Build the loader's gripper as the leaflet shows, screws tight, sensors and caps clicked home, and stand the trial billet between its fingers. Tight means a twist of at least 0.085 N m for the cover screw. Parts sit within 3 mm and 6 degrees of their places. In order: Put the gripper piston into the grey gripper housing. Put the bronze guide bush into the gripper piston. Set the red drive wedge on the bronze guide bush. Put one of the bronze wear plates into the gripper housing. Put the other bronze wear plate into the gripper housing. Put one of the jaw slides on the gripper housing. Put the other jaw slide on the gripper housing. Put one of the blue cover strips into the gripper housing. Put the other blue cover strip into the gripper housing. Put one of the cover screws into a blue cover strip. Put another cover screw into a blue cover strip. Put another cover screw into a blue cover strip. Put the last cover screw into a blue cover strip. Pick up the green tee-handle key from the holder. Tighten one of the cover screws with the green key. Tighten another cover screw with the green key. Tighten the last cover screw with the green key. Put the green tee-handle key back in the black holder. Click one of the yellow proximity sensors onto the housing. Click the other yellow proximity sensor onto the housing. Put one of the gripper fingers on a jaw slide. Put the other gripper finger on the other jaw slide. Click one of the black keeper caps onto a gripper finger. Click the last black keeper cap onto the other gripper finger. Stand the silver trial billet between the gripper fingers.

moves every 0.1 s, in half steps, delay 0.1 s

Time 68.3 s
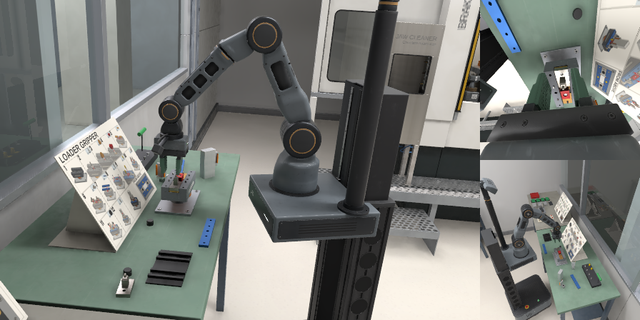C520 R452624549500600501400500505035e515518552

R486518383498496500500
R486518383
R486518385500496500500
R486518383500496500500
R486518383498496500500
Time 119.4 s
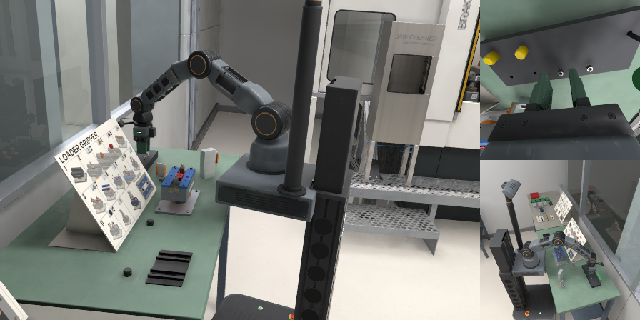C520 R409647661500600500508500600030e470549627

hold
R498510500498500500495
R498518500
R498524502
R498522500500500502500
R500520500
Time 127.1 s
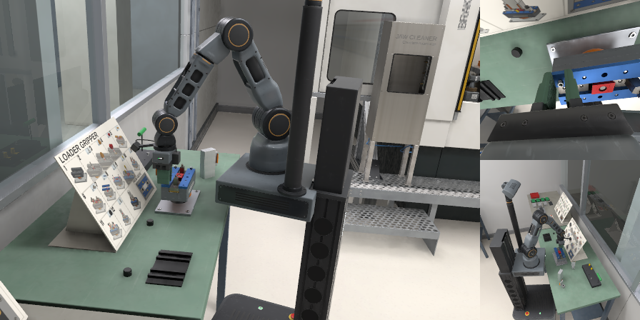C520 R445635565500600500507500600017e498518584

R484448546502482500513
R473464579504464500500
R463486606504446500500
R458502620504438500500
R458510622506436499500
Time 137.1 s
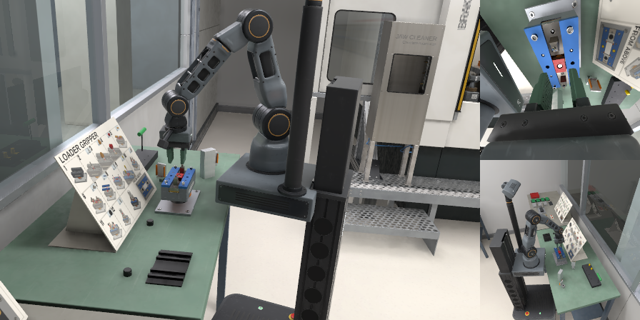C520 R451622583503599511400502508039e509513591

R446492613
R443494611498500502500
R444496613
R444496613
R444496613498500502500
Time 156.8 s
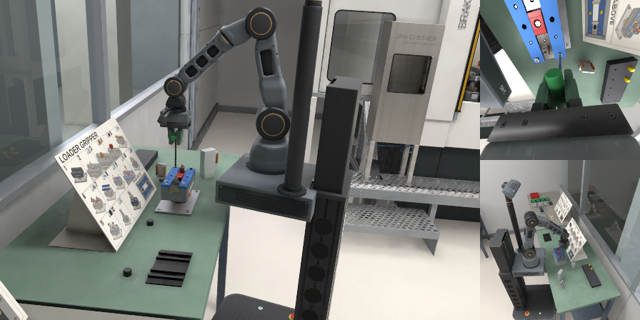C520 R449615599500600500405500531016e515511596

R500500500500620500500
R498500502500618498500
R498500502500618498500
R498500502500620500500
R500500500502618502500
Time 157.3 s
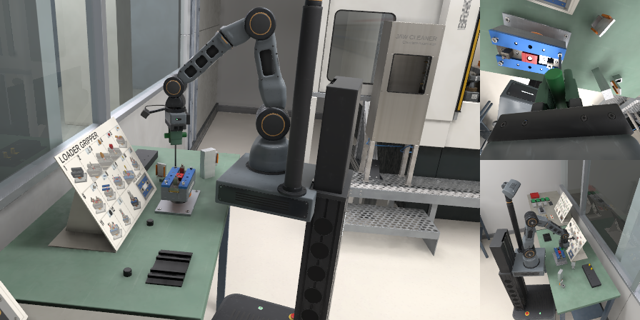C520 R449615599501600500498500600016e515511596

R498500502502620500500
R500500502500620500500
R502500502500618502500
R502500502502618502500
R500500504500618500500
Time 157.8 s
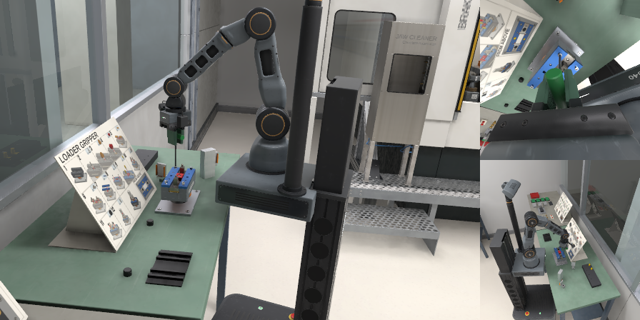C520 R449615599500600500583500555016e515511596

R500500502500618500500
R502500502502618500500
R502500502502620500500
R500500502502620498500
R500500500502618498500
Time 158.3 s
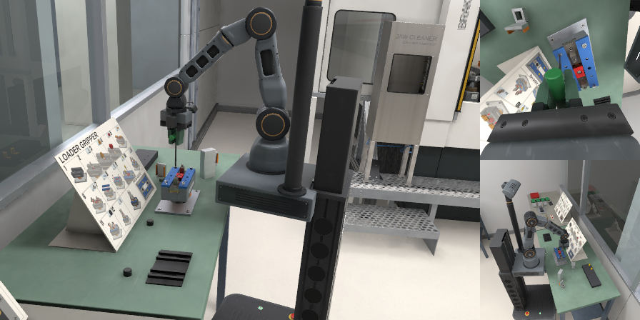C520 R450615600500600499586499449016e515511596

R502500500502618500500
R502498500502610500500
R500490500
R500482500502502498500
R500486500502444500500
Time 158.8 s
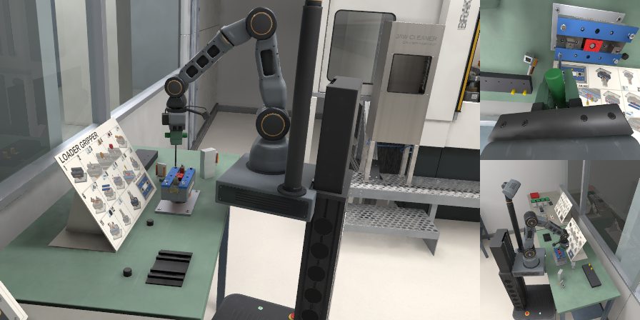C520 R450614599501600500522500403016e517511596

R500498500500404500500
R498502504498388500500
R500502504498384500500
R500500500500384500500
R498500498500384500500
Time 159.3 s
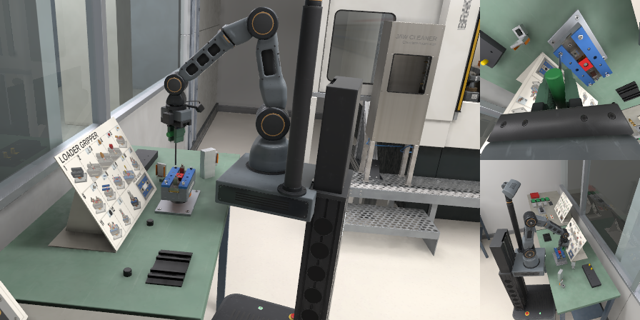C520 R450613600500600500591500459016e517511596

R498500500500382500500
R500500500500384500500
R500498500500384500500
R498498498500384500500
R498500498500382500500
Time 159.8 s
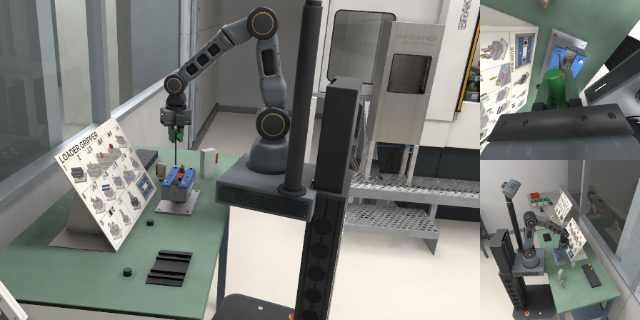C520 R449613600500600500578500563016e517511596

R500500500500384500500
R500500500500384500500
R500500500500382500500
R500500498500382500500
R502500498500384500500
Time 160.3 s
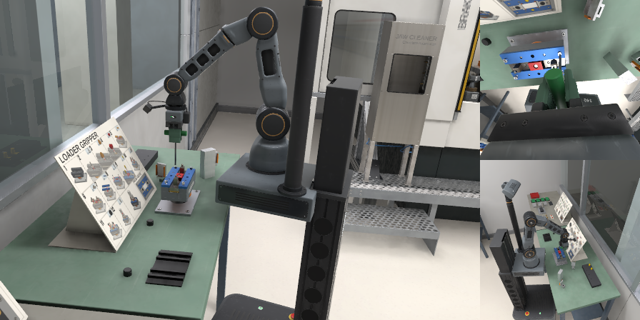C520 R449613599500600500469500595016e517511596

R502500500500382500500
R502500500500382500500
R500500500500384500500
R500498500500384500500
R502498500500382500500
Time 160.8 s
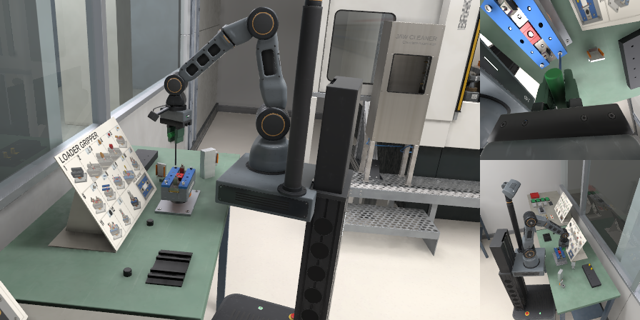C520 R449613599500600500403500526016e517511596

R502500500500384500500
R500500500500384500500
R500500500500390500500
R500500500500432500500
R500500500500476500500
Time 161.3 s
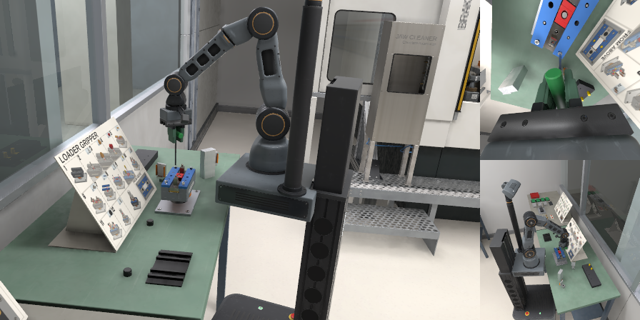C520 R450613599500600500428500430016e517511596

hold
hold
R502508500500500500500
R502514500500508500500
R500510500500548500500
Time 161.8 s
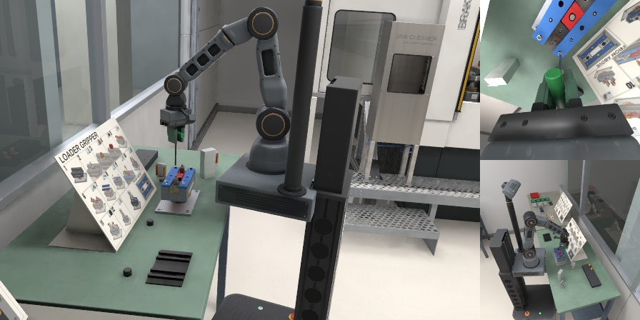C520 R450614599501600500431500427016e516511596

R500504500500594500500
R500502500500616500500
R498502500500618498500
R498502500500618498500
R500500500500618500500
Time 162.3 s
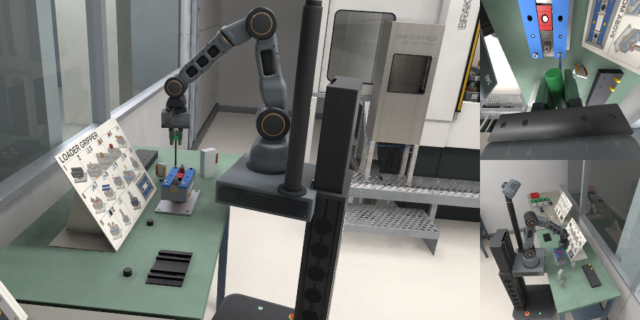C520 R449615599501600500400501510016e515511596

R500500502500618500500
R500500502500620500500
R498500502500620498500
R500500502500618500500
R500500502502618500500
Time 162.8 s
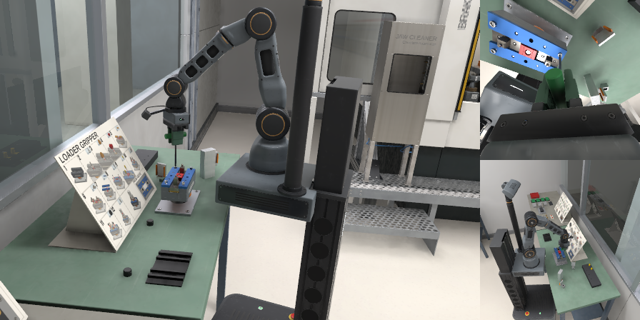C520 R449615599500600500476500597016e515511596

R500500502502618500500
R498500504500618498500
R500500502500620500500
R500500502502620500500
R502500502502618500500
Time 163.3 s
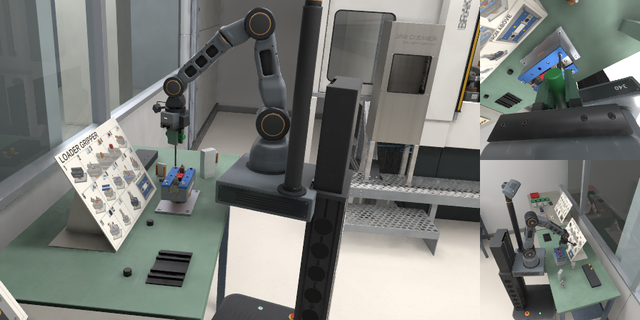C520 R449615599501600500569500572016e515511596

R502500502502618500500
R502500502502620500500
R502500502502618500500
R502500502502618500500
R502500502502618500500
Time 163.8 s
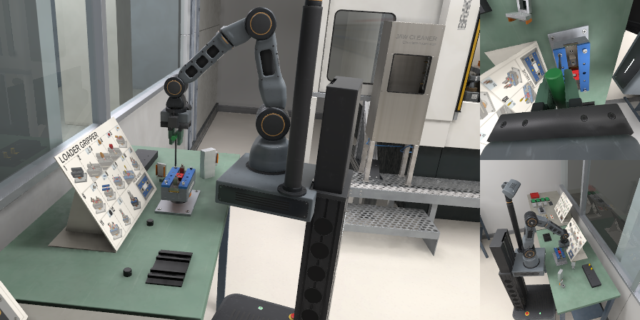C520 R450615599500600499595499469016e515511596

R502500500502620500500
R502500500502618498500
R502498500502608498500
R500490500502560498500
R502482502502502500500
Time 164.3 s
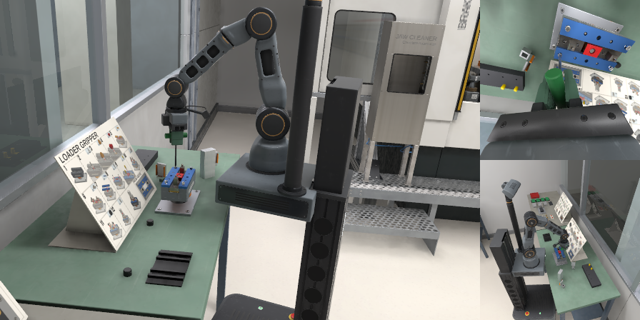C520 R450615599500600500522500403016e516511596

R502488504500444500500
R500498500500404500500
R498502500500388500500
R498500500500384500500
R498500502498384500500
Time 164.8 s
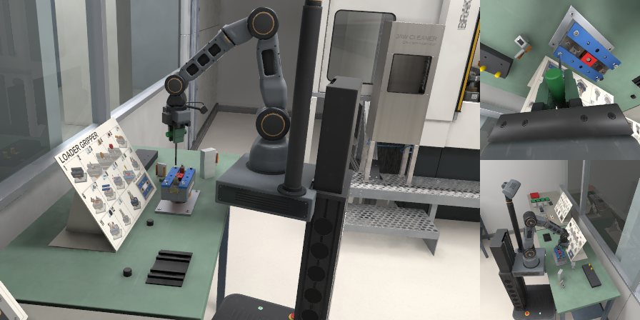C520 R450613600500600500580500440016e517511596

R498500502498382500500
R498500500500382500500
R498500500500384500500
R498500500500384500500
R498500500500382500500
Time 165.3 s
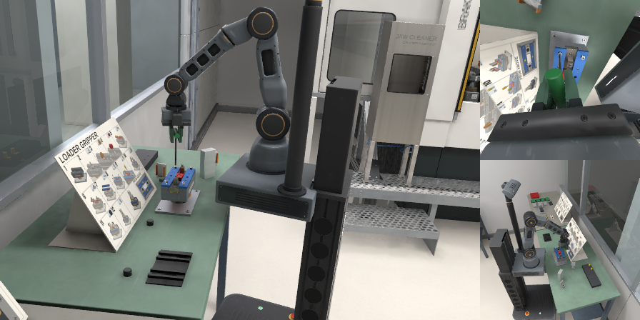C520 R449613600500600500590500544016e516511596

R500500498500382500500
R500500498500384500500
R500500498500384500500
R500500498500384500500
R500500498500382500500
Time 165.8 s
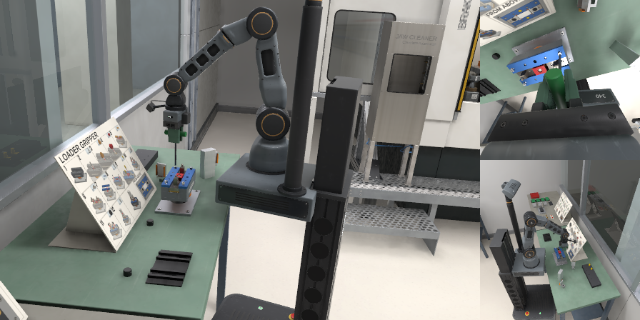C520 R449613599500600500501500600016e516511596

R500500498500382500500
R502498500500382500500
R502498500500384500500
R502500500500384500500
R502500500500382500500
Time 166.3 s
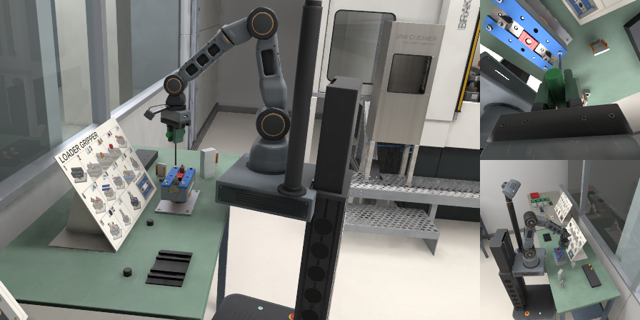C520 R449613599500600500411500546016e517511596

R502500500500382500500
R502500500500384500500
R502500500500382500500
R500500500500390500500
R500498500500432500500
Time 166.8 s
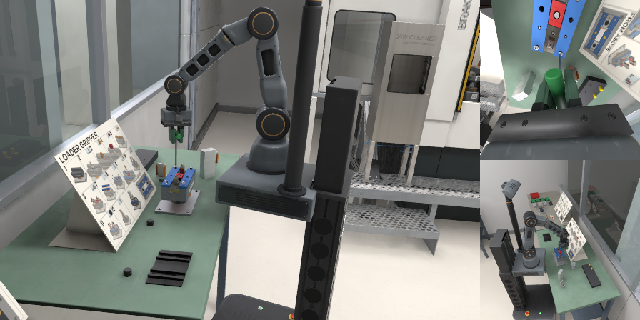C520 R450613599500600500419501442016e517511596

R500498502498476500500
hold
R500500500500500500500
R500500500
R500502500
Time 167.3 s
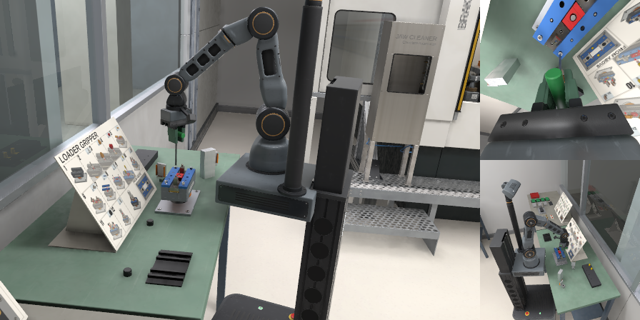C520 R450613599500600500432500427016e517511596

R500508500
R498514498500508500500
R498512498500546500500
R500504498500586500500
R500500500500606500500
